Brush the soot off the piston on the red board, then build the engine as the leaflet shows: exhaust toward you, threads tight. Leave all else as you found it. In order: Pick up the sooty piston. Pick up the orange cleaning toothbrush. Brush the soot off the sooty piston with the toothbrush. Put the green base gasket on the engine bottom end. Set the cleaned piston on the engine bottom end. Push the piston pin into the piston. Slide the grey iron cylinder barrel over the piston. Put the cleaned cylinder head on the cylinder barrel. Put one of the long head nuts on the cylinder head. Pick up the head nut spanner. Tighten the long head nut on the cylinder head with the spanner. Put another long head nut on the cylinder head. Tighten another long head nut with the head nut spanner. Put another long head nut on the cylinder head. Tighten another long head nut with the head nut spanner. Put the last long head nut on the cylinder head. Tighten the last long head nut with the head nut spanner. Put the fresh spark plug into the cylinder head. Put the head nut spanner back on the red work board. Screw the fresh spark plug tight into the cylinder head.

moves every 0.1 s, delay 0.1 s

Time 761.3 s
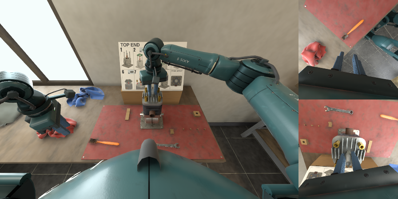C546 R503588344500600500405500470020e571541312 L417594297500600500551500414028e365538243 E500546

hold
R500500500500505500500
hold
hold
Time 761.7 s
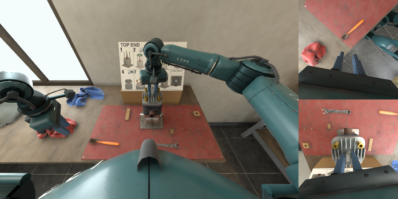C546 R503588344500600500403500477021e571541312 L417594297500600500551500414028e365538243 E500546

R499500500500503500516
hold
hold
hold
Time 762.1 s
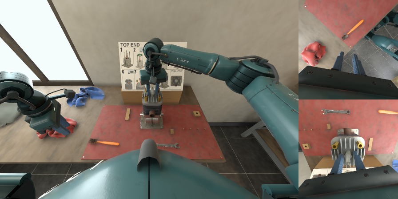C546 R503588344500600500402500479036e570541312 L417594297500600500551500414028e365538243 E500546

hold
hold
R500491500
R500481500
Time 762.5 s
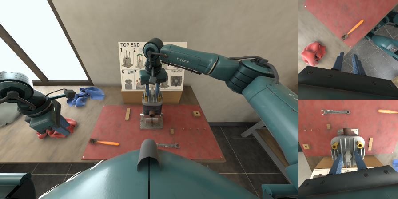C546 R503588344500600500402500480037e570541312 L417594297500600500551500414028e365538243 E500546

R500469500
R501464499
R504467498
R508476495e508483497
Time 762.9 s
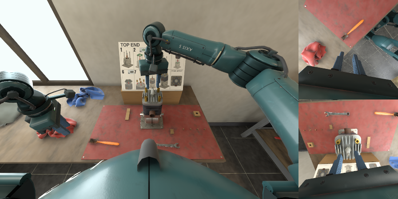C546 R503575344500600501402500480037e570535312 L417594297500600500551500414028e365538243 E500546

R516486491e519483494
R525495485
R538500478
R547503473
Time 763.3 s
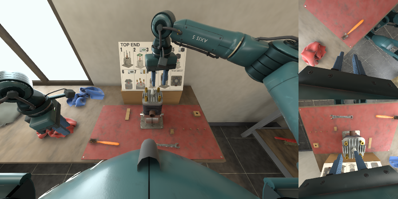C546 R511570339500600501402500480037e577529310 L417593297500600500551500414028e365538243 E500546

R552504470
R555504468
R555504467
R555505468
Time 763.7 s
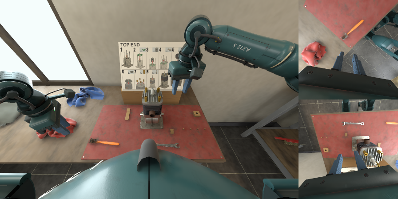C546 R533571326500600501402500480037e599531300 L417593297500600500551500414028e365538243 E500546

R549504472
R542503476
R531503481
R521502487
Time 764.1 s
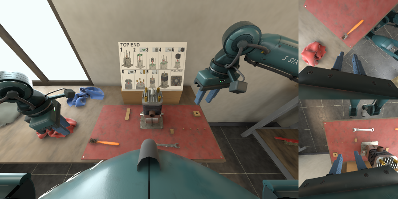C546 R553573315500600501402500480037e617534284 L417593297500600500551500414028e365538243 E500546

R511501494
hold
hold
hold
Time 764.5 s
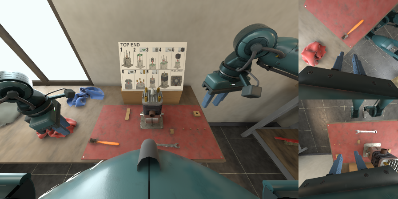C546 R557573313500600500402500480037e622535278 L417593297500600500551500414028e365538243 E500546

hold
hold
hold
hold
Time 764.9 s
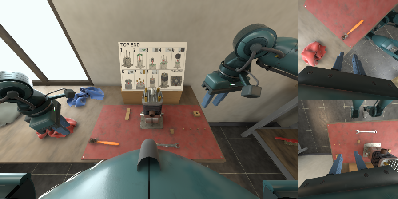C546 R557573313500600500402500480037e621535278 L417593297500600500551500414028e365538243 E500546

hold
hold
hold
hold
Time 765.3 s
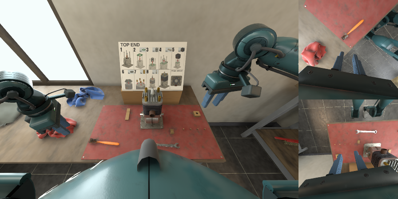C546 R557573313500600500402500480037e621535278 L417593297500600500551500414028e365538243 E500546

hold
hold
hold
hold
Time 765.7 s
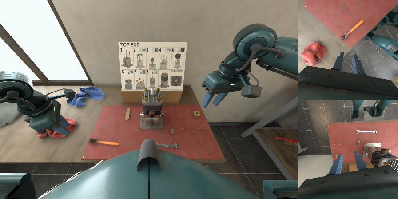C546 R557573313500600500402500480037e621535278 L417593297500600500551500414028e365538243 E500546

hold
hold
hold
hold
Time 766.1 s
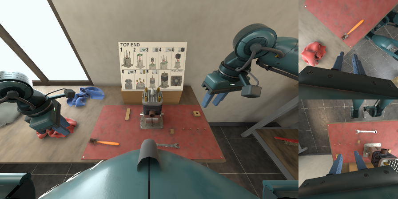C546 R557573313500600500402500480037e621535278 L417593297500600500551500414028e365538243 E500546

done
